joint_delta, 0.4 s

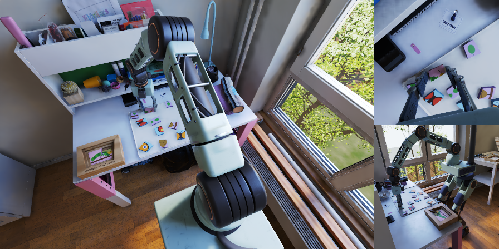R joints 2 60 16 76 -19 46 39, 625 82 30, 1 0 -100, -33 -94 0, 57. Torso joints 284. Base. Head -22 55. Camera -13 108 729, 53 -21 -82, -37 -93 0

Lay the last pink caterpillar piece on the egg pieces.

R500501500500500499500488 B500500500
